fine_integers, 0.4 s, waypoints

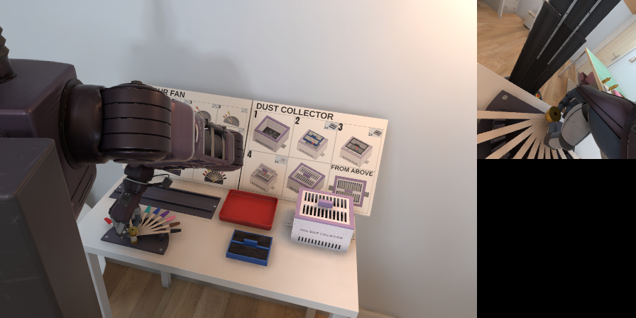R 331 -54 37, 0 -1 -100, -87 50 0, 11, tips 14 23 90, 15 56 92, 5 37 62, -8 34 55, -18 33 50. Base. Camera -359 -264 722, 83 -8 -55, -7 -100 5
33073,-5363,3680,15722,-27185,84,1102,1436,2271,9026,1463,5611,9188,549,3653,6210,-828,3370,5549,-1769,3270,5004,0,0,0

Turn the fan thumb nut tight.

33190,-5471,3693,8576,-30201,23,678,1425,2551,8838,1542,4976,8910,550,3653,5910,-828,3370,5249,-1769,3270,4804,14,-14,3
